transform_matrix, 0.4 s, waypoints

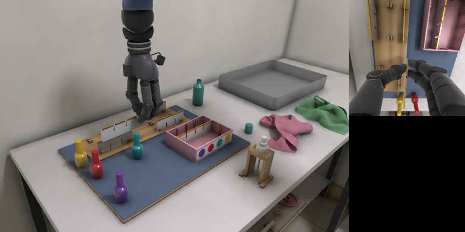R 759 156 105, -5 -1 -100, -93 -37 5, 0, tips 0 -11 176, 15 10 178, -15 10 178. Camera 65 333 486, 82 -32 -48, -35 -93 3
matrix: 0.371 -0.928 -0.046 0.759 -0.929 -0.371 -0.012 0.156 -0.006 0.047 -0.999 0.105; gripper: 0.000; thumb: 0.000 -0.011 0.176; index: 0.015 0.010 0.178; middle: -0.015 0.010 0.178

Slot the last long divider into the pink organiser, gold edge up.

matrix: 0.370 -0.927 -0.055 0.738 -0.929 -0.370 -0.013 0.067 -0.009 0.056 -0.998 0.139; thumb: 0.000 0.001 0.171; index: 0.015 0.003 0.175; middle: -0.015 0.001 0.175
